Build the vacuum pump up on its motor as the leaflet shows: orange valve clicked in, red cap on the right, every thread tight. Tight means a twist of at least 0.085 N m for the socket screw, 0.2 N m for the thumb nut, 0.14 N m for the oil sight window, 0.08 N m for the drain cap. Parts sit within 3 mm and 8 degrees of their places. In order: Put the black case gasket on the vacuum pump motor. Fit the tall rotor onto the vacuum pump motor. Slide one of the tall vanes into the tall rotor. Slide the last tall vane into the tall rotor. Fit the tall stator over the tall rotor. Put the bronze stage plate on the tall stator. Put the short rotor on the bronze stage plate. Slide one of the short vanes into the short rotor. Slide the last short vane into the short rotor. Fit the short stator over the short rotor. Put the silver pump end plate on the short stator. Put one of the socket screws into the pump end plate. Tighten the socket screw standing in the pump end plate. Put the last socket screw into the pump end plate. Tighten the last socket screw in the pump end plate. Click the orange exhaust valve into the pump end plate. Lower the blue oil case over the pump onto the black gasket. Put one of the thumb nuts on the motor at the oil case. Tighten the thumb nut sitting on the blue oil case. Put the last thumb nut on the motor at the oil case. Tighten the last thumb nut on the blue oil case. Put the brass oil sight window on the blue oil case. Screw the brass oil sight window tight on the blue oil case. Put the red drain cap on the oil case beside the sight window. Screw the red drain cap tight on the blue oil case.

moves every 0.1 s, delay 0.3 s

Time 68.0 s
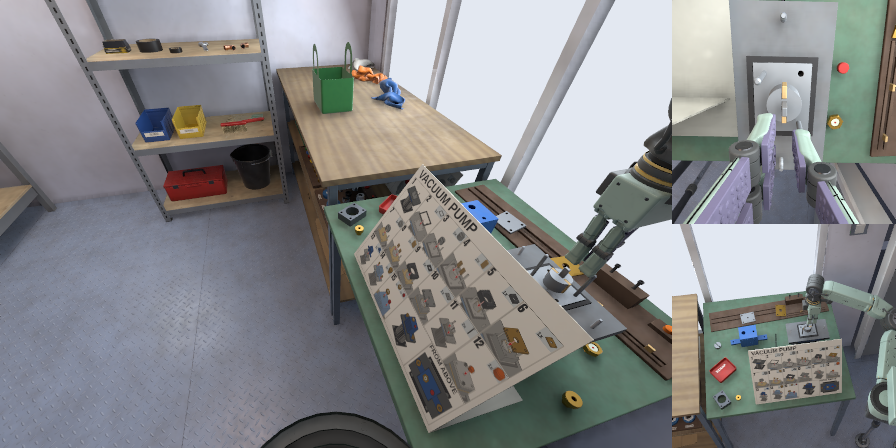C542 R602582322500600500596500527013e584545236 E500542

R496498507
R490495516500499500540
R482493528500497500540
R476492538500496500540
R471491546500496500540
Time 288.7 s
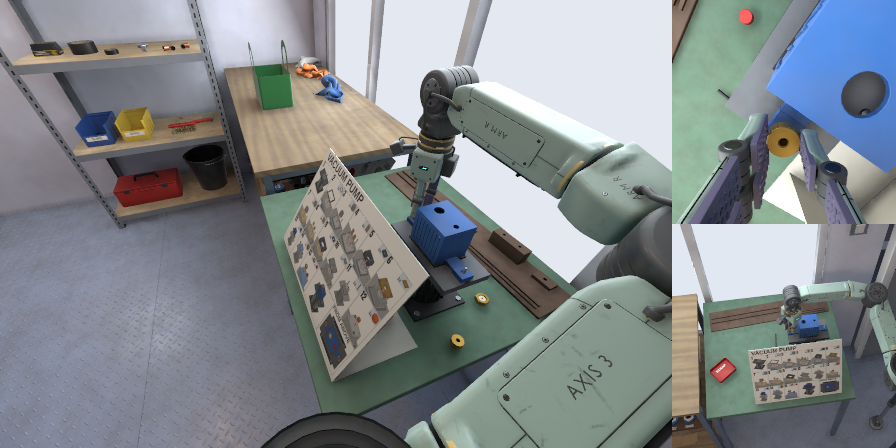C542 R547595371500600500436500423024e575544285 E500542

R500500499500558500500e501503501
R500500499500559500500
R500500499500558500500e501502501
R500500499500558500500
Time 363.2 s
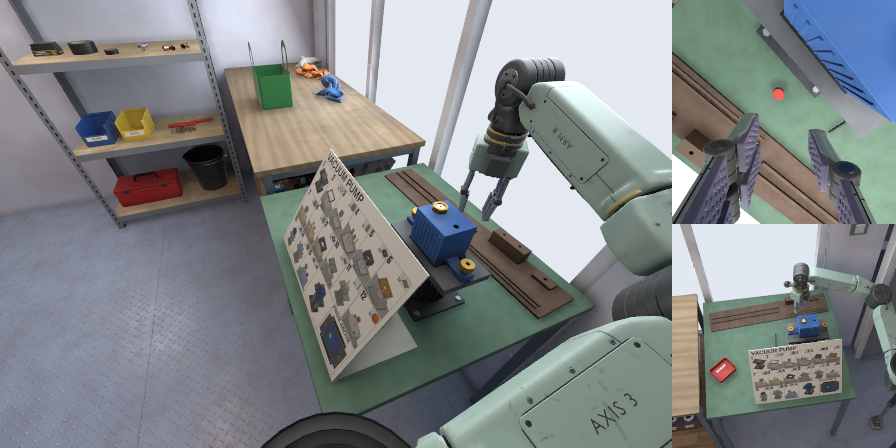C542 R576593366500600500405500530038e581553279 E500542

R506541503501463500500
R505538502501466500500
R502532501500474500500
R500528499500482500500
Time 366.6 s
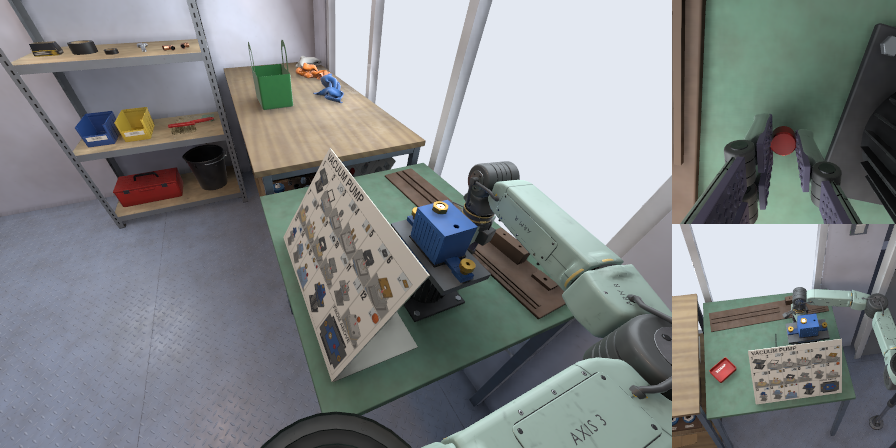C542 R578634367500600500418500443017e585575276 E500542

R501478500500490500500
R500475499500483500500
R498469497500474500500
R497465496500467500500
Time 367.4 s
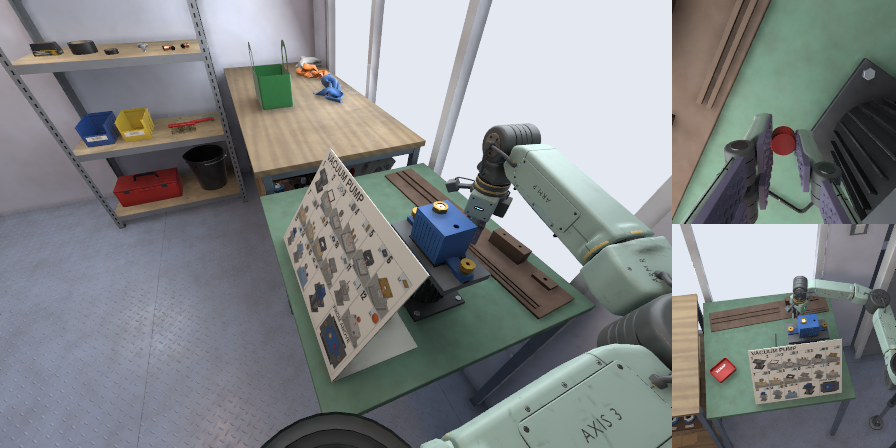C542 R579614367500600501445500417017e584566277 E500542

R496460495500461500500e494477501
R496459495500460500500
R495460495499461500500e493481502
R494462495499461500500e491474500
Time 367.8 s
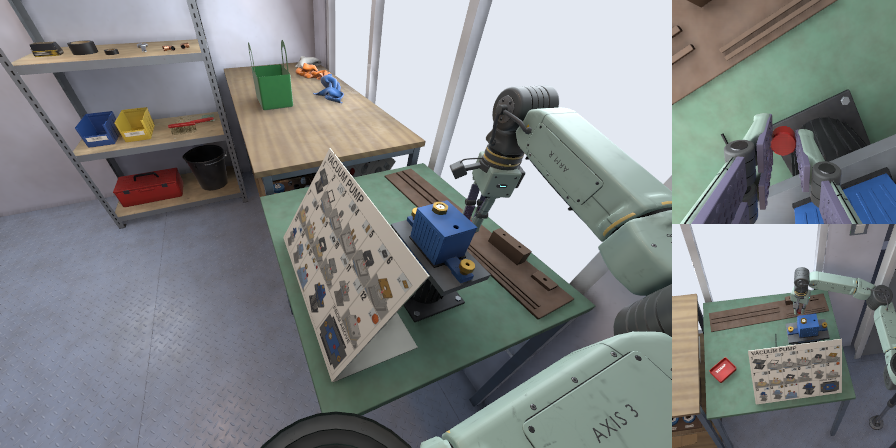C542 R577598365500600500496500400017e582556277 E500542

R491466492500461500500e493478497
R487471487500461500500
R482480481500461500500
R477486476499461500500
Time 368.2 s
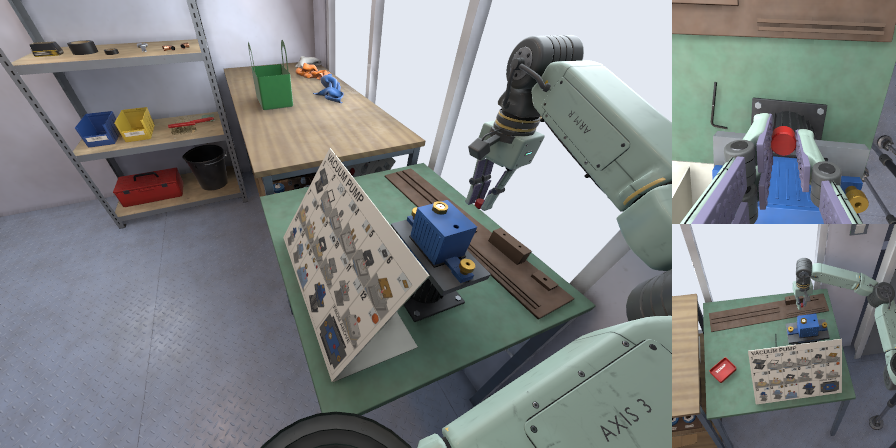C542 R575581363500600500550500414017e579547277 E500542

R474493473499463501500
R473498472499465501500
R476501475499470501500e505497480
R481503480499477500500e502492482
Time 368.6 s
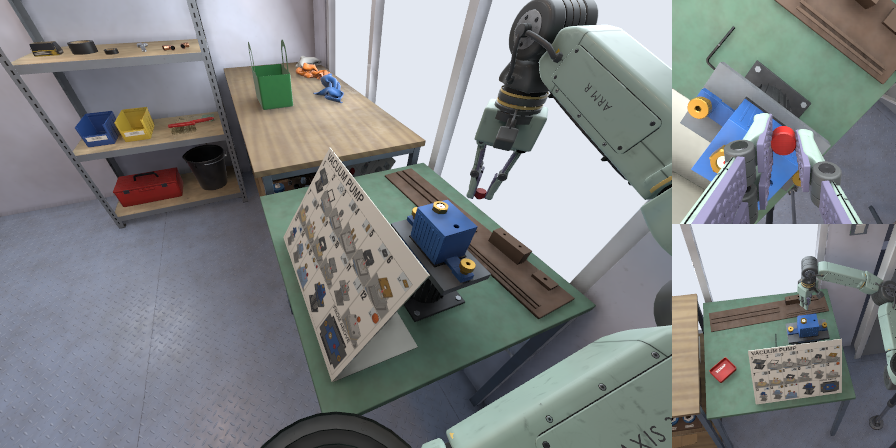C542 R568572356501600500589500455017e580544272 E500542

R489510488499487501500e503500488
R495517495500494501500e504508494
R499513499500498501500
hold
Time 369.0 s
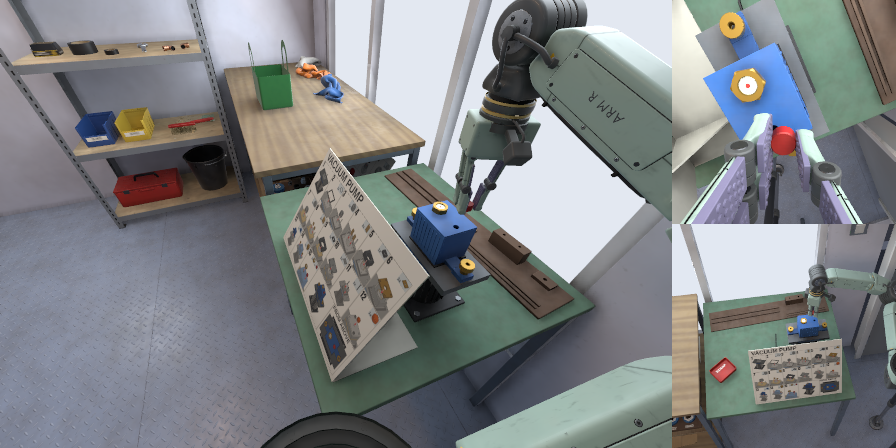C542 R558572346501600500600499496017e582543265 E500542

hold
R500500500
hold
hold
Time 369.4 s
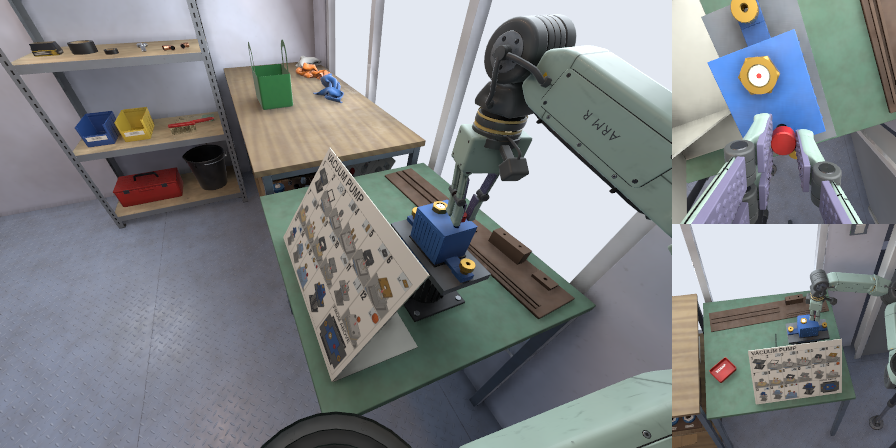C542 R557576344500600500600500502017e583545263 E500542

R500504500
R499508499
R500510499
R500507500
hold
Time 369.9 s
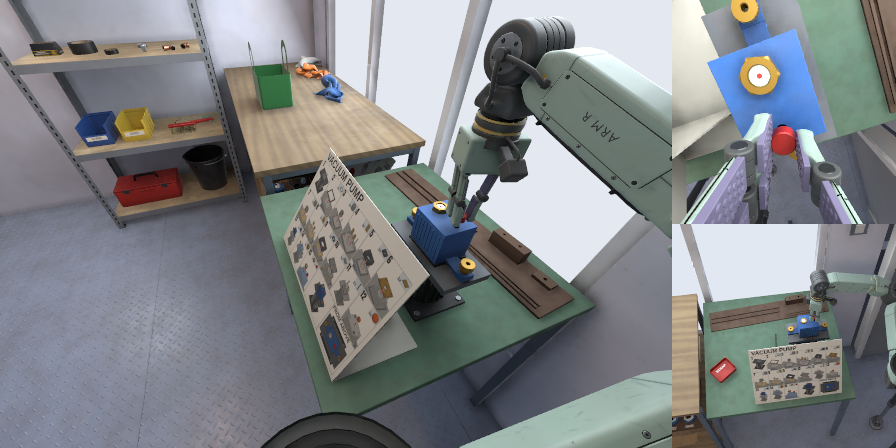C542 R557577344500600500600500502017e583546263 E500542

R500501500
hold
hold
R500501500500525500500
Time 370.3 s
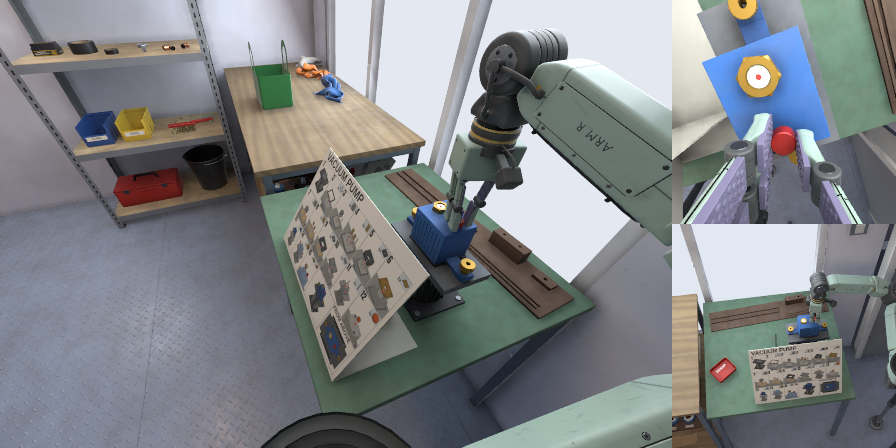C542 R557579344500600500600500502017e584547263 E500542

R500501500500550500500
R500501500500562500500
R501501500500562500500e497489495
R501501500500563500500e498494497
R501501501500563500500e500500499
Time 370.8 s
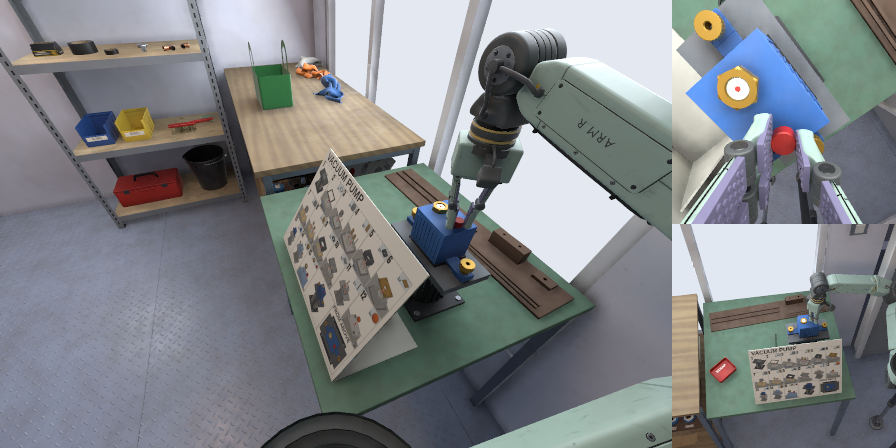C542 R557579344500600500591500459017e583544262 E500542

R500501501500561500500e499498498
R501501501500561500500e501501499
R501501500501563499500e501502499
R501501500500563499500e501501499
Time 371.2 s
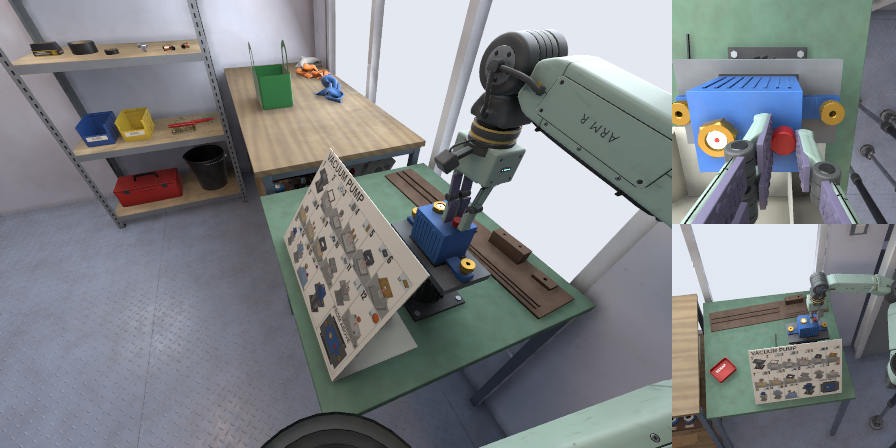C542 R556579344500600499525499403017e582541260 E500542

R501500500500562500500e501503501
R501500500500562500500e500499499
R501500500500562499500e500500500
R500500500500562499500e499496499
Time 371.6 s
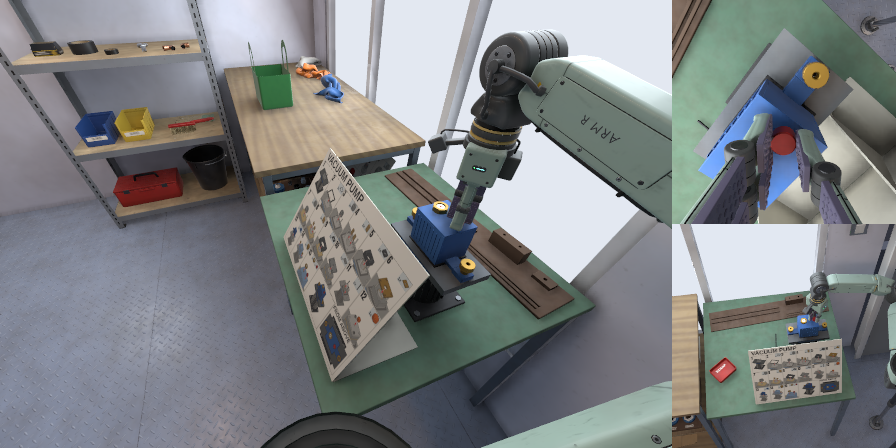C542 R556580344499600500440499420017e582541260 E500542

R501500500500561500500e500501501
R500500500500562500500e500500501
R500500500499563500500e500501502
R500500500499563500500e499499501
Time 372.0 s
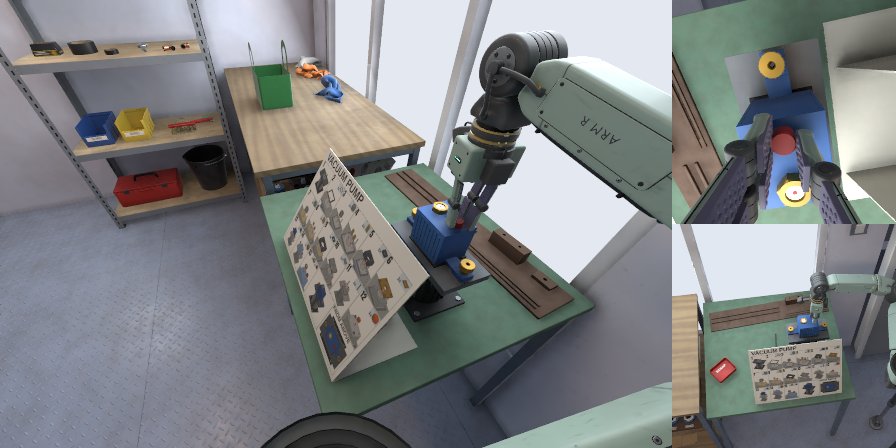C542 R556580344500600501400500495017e582541260 E500542

R500500500499562500500e499499501
R500500500499562500500e500500501
R500500500499561500500e499498500
R500500500499562500500e501503502
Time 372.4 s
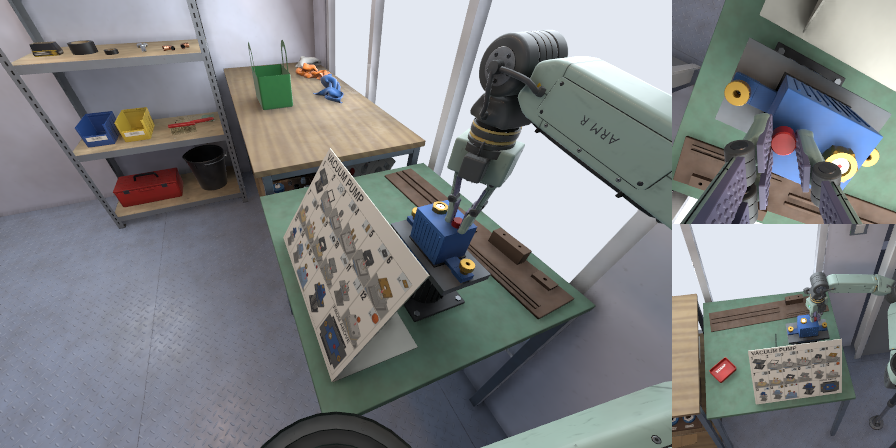C542 R556579344500600500434500575017e582541260 E500542

R500500500499563500500e500500501
R500500500500563500500e500499500
R500500500500561500500e499497499
R500500500500558500500e498496499
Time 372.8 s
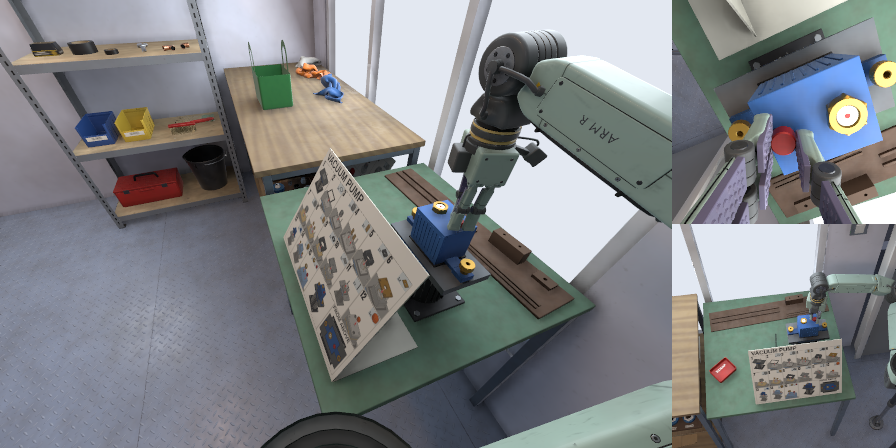C542 R557580344500600500517500599017e582541260 E500542

R500500501499538500500
R500500501500515500510
R500500501501503500508
hold
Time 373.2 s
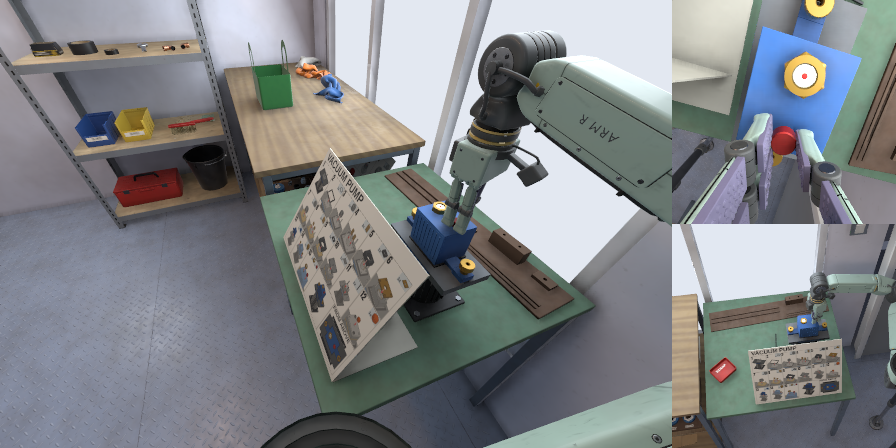C542 R557580344501600500584500554017e581540260 E500542

hold
hold
hold
R500500499499477500500
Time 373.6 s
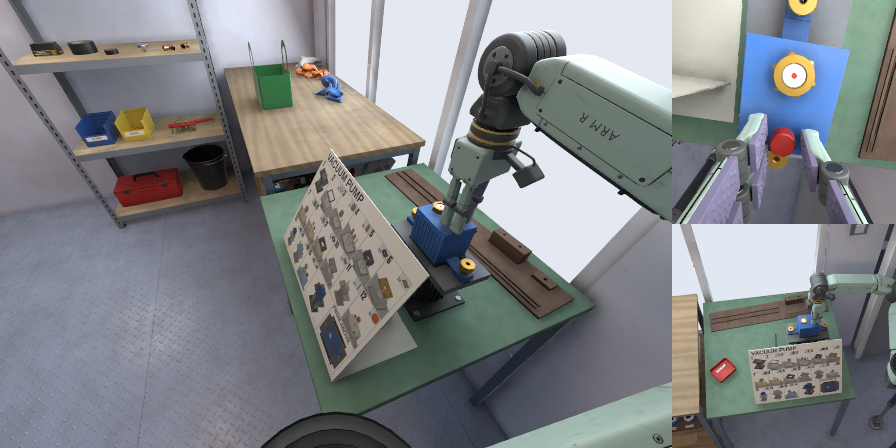C542 R557580344501600500587499549025e581539259 E500542

R500500499499454500500
R500500500500444501500e508523509
R500500500500444501500e505514505
R500500500500442500500e502506502
R500499499500442499500e499497499
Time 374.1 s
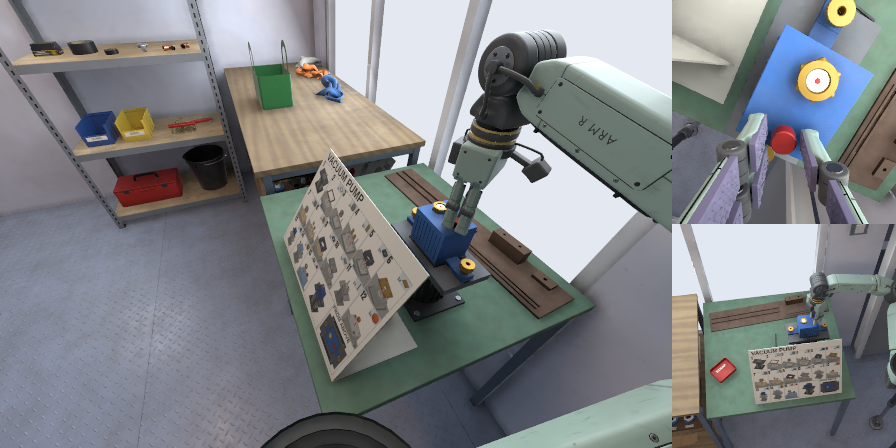C542 R557580344500600500560500580025e582542261 E500542

R500500499500443500500e500500500
R500500499500443500500e500499499
R500500500500443500500e500500500
R500500500500442500500e501503500
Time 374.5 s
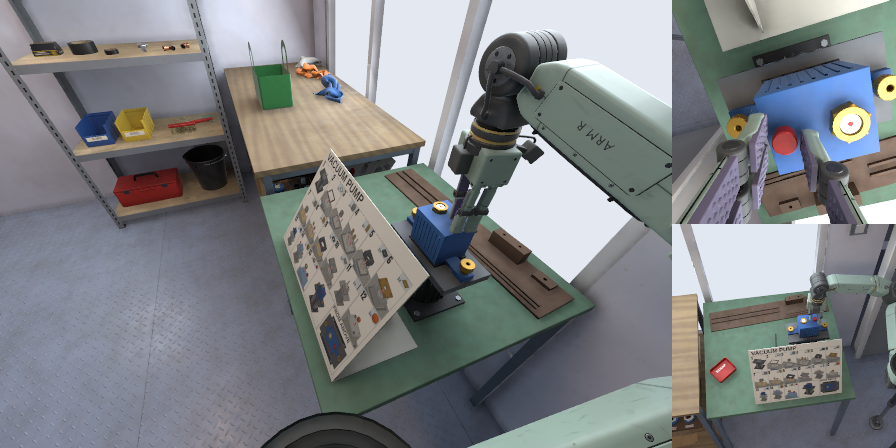C542 R557579344501600500482500598025e583545262 E500542

R500500500500443500500e500500500
R500500500500442500500e500500500
R500500500500443500500e499497499
R500500500500443500500e500501500
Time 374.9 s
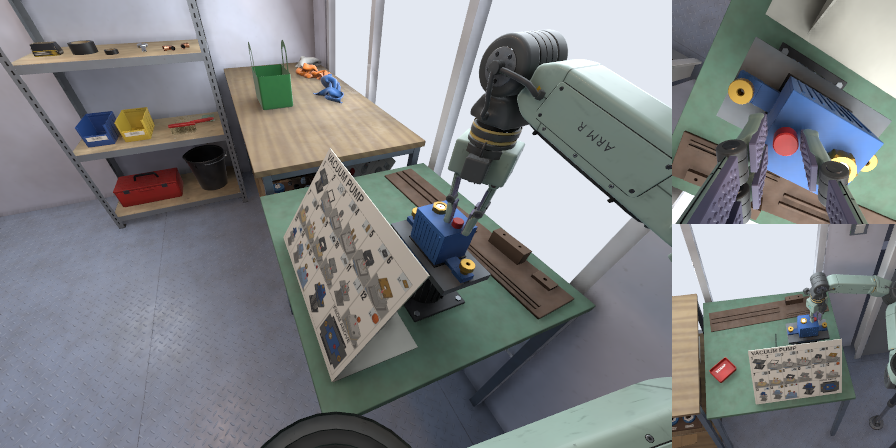C542 R557579344500600500416500554025e583546262 E500542

R501500500500443500500e500499499
R500500500500442500500e501502500
R500500500500443500500e500499499
R500500500500441500500e501503501
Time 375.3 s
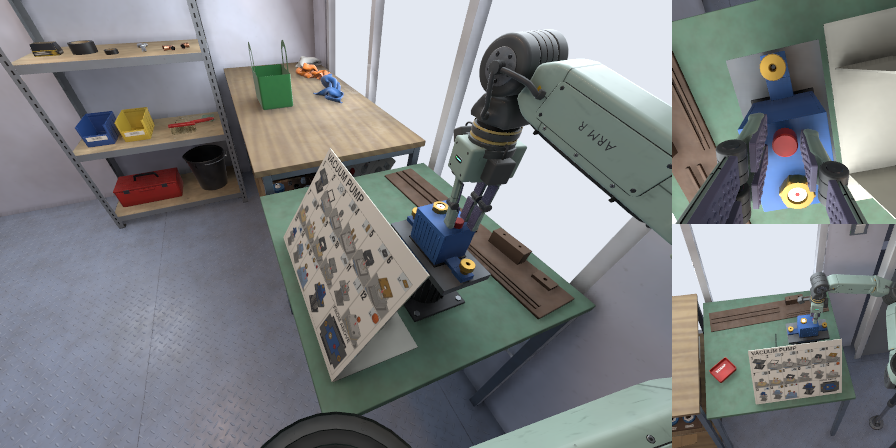C542 R557579344500600500403500474025e583545262 E500542

R500499500500441500500e500500500
R500500500500440500500e501504502
R500500500500439500500e499498500
R500500501500442500474e500501501
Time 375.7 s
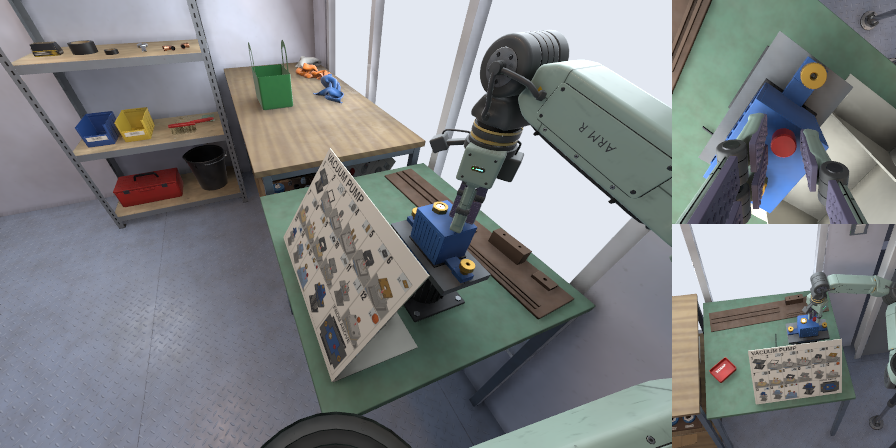C542 R557579344500600501453501412025e583546262 E500542

R500500500500464500500
hold
R500500500500498500500
R500500500
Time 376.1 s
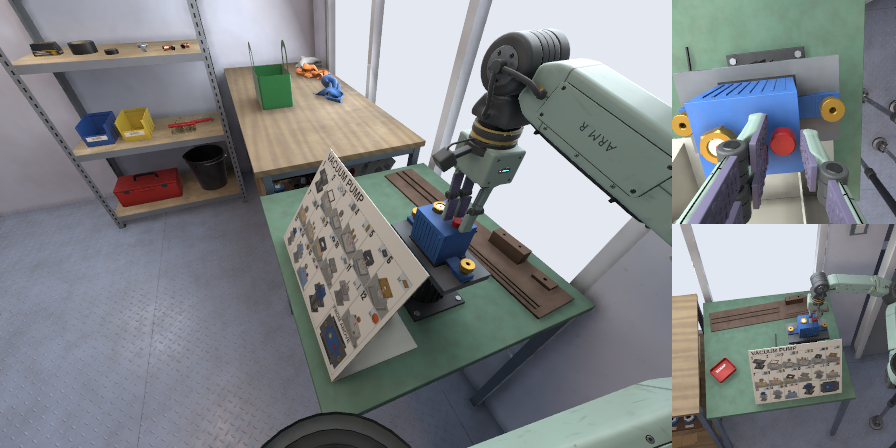C542 R557579344500600501533501405023e583546262 E500542

hold
R500500500500504500500
R500500500500525500500
R500500500500548500500
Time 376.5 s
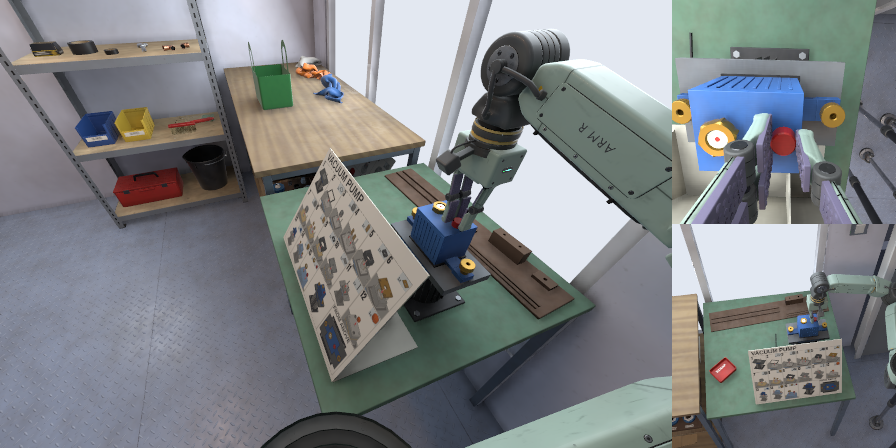C542 R557579344500600501537501407017e584547262 E500542

R500500500500560500500
R500500500500561500500e496489496
R500500500500561500500e498494498
R500500500500562500500e500500501
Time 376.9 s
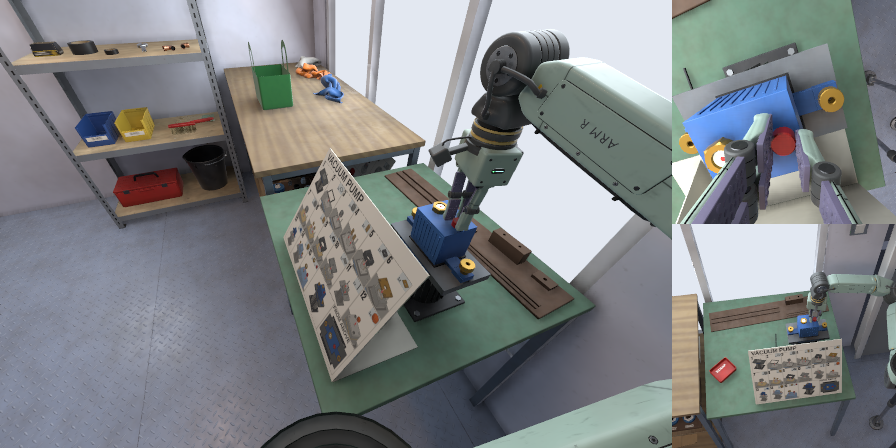C542 R557579344500600500493500400017e583544261 E500542

R500500500500562500500e500501501
R500500501500563500500e500501501
R500500501500562500500e500500501
R500500501500562500500e500499501
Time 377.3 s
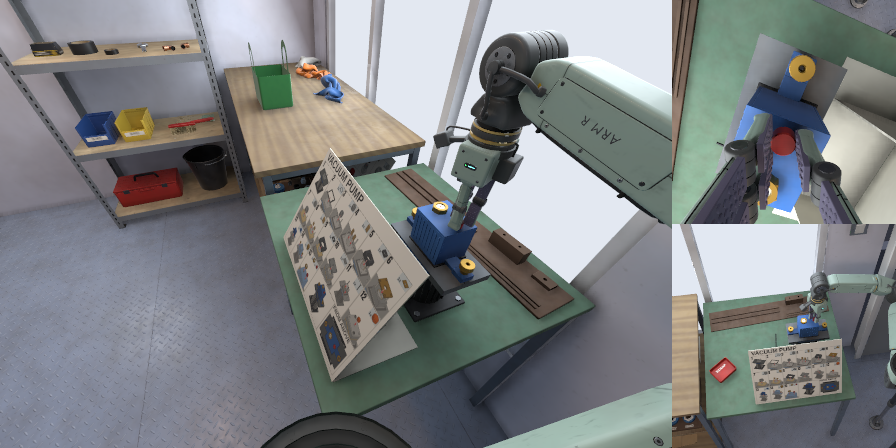C542 R557579344500600500418500442017e582541260 E500542

R501500501500563500500e500501501
R501500501500563500500e499498500
R501500501500563499500e500501501
R501500500500562499500e500499500
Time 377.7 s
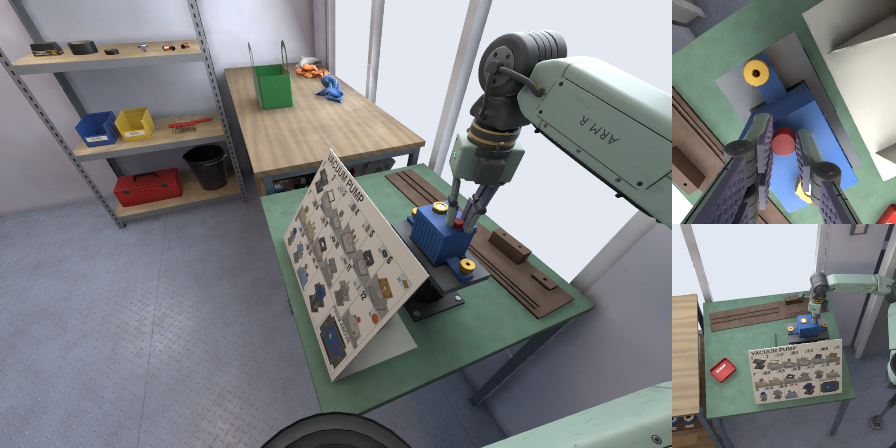C542 R556580344500600500404500527017e582541260 E500542

R501500500500562500500e500501501
R501500500500562500500e500500500
R501500500500562500500e500500501
R501500500500563500500e499497499
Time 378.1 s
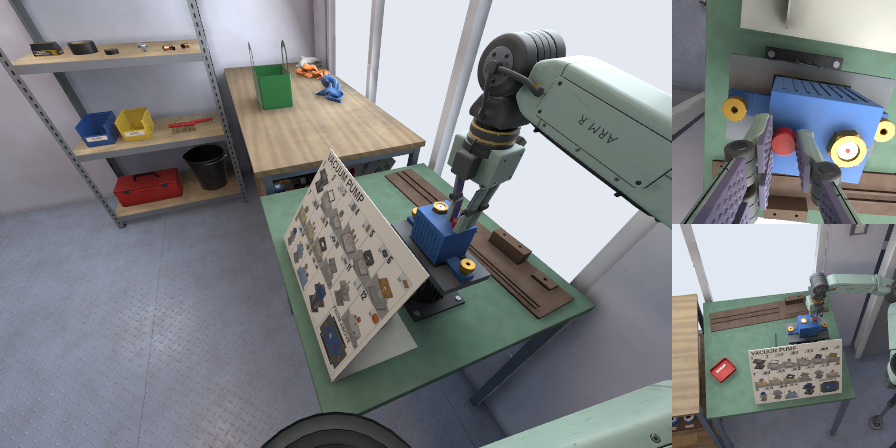C542 R556580344500600500461500592017e582541260 E500542

R501500500500563500500e499498499
R501500500500559500500e500500500
R501500499500538500500
R501500499500515500510
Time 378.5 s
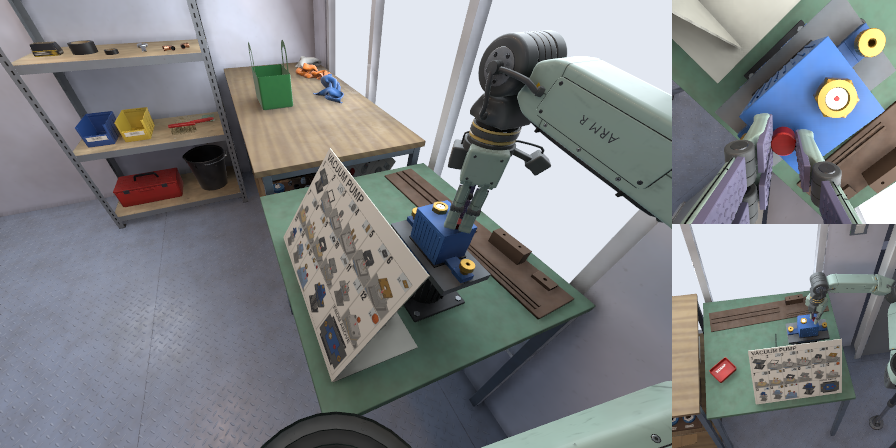C542 R556580344500600500547500589017e581540260 E500542

R501500499499503500508
hold
hold
hold
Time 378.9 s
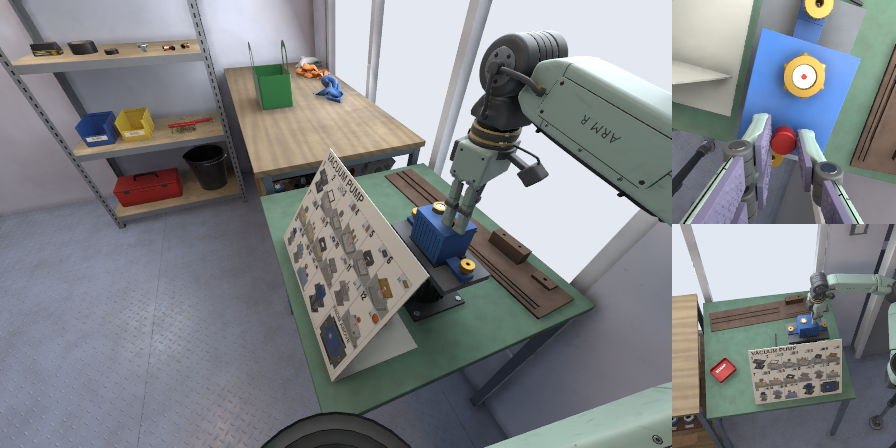C542 R557580344500600500581500559022e581540260 E500542

hold
R500500500501477500500
R500500500501455500500e506518507
R500500500500444500500
R499500501500444500500e502507504
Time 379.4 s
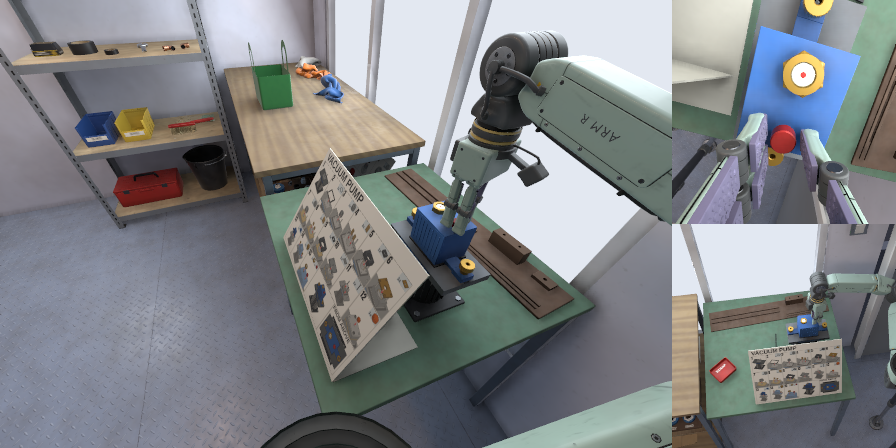C542 R557580344500600499581501559025e581540260 E500542

R499500500500445500500
R500500499500444500500e499496498
R500500500500445500500
R500500500500445500500e500499499
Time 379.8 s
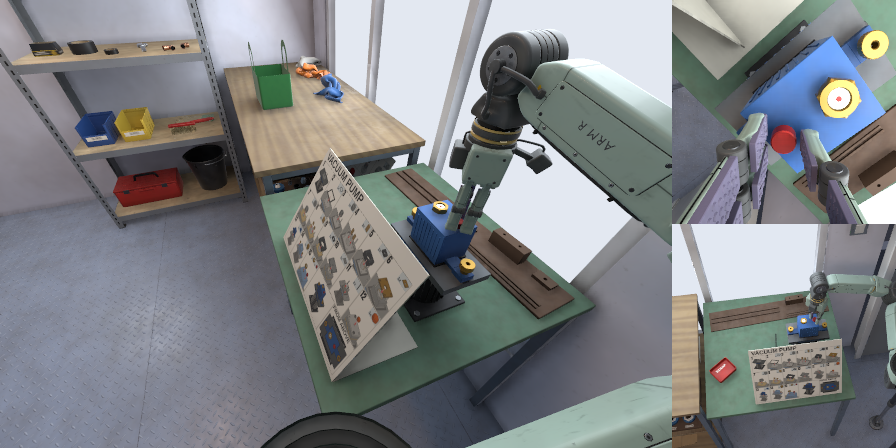C542 R557579344500600500524500597025e583546262 E500542

R499500500500444500500e501502499
R500500500500445500500e499497498
R500500500500444500500e500500499
R500500500500444500500e501503501
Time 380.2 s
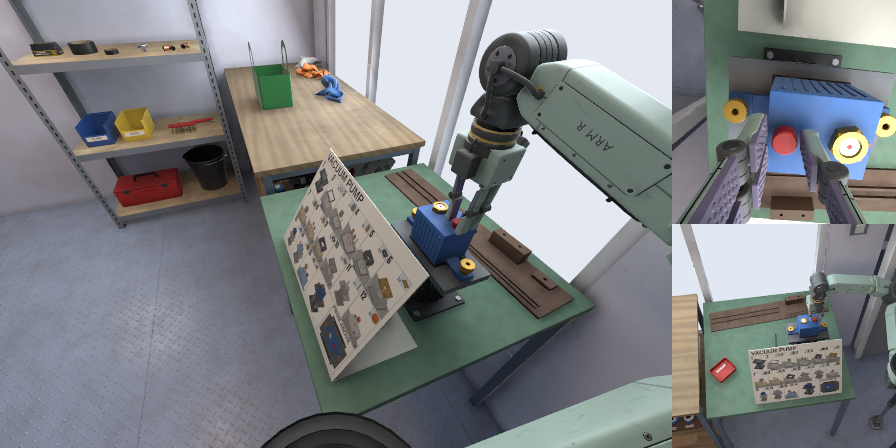C542 R556580344500600500447500585025e583546262 E500542

R500500500500443501500e500500501
R500500500500444501500e500500500
R500499500500445500500e499497499
R500499500500445500500
